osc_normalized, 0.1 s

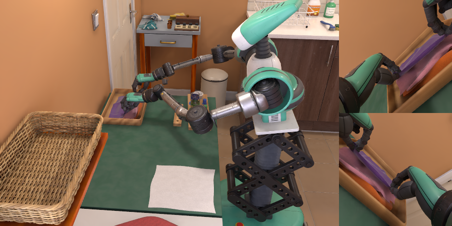R 686 -236 842, 45 0 -89, 87 22 44, 0, tips 16 38 124, 23 51 124, 8 47 125, -10 43 56, -22 42 51. L 701 -55 836, 44 0 -90, -88 21 -43, 0, tips 14 -44 123, 25 -51 125, 6 -56 123, -10 -43 56, -22 -41 51. Base. Camera 340 1515 1782, 8 -85 -52, -100 -9 1

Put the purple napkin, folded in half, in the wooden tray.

[-0.031, -0.001, -0.019, 0.000, 0.000, 0.000, 1.00, 0.000, 0.000, 0.000, 0.000, 0.000, 0.000, 0.000, 0.000, 0.000, 0.000, 0.000, 0.000, 0.000, 0.000, 0.000, -0.028, 0.000, -0.014, 0.000, 0.000, 0.000, 1.00, 0.000, 0.000, 0.000, 0.000, 0.000, 0.000, 0.000, 0.000, 0.000, 0.000, 0.000, 0.000, 0.000, 0.000, 0.000, 0.000, 0.000, 0.000]
